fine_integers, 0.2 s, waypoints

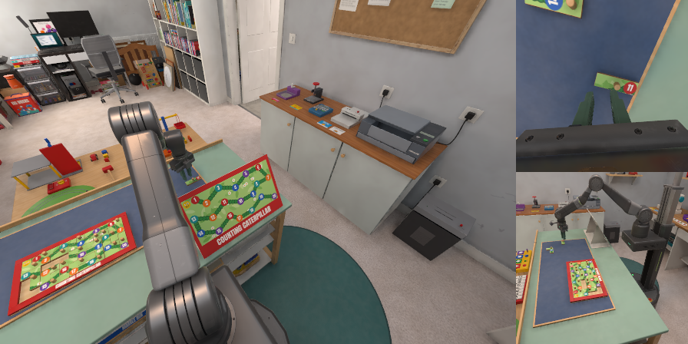R 686 -201 833, -1 1 -100, 36 -93 -1, 25. Base. Head -38 44. Camera -107 -45 1544, 58 -44 -69, -61 -79 0
68612,-20080,83289,-30806,-5729,75,2452,0,0,0,-6567,7594

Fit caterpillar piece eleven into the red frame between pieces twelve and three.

69710,-22623,81839,-30918,-5498,-10,2452,-9,-55,-4,-6539,7596
